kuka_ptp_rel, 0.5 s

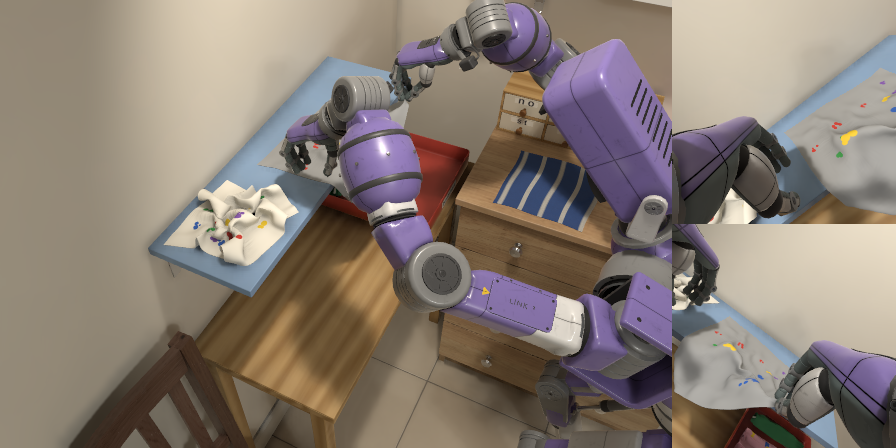R joints 136 33 -59 93 66 -100 47, 582 -117 433, 16 2 -99, 98 8 16, 0, tips 15 44 122, 20 56 125, 4 54 124, -13 51 122. L joints 141 24 -70 65 71 -92 35, 654 120 412, 1 -1 -100, -100 6 -1, 33, tips 15 -23 124, 21 -71 125, 4 -72 125, -12 -71 122. Torso joints 342. Base. Camera 185 828 1168, 36 -58 -73, -87 -48 -4

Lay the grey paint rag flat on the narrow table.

R: PTP_REL {A1 0.17, A2 0.06, A3 0.09, A4 0.47, A5 0.12, A6 -0.29, A7 0.33}
L: PTP_REL {A1 0.08, A2 0.42, A3 0.11, A4 0.83, A5 0.08, A6 -0.24, A7 0.38}
L: GRIP(33.1)
SET_base({forward 52.0, left -1.0, turn_left -0.17})
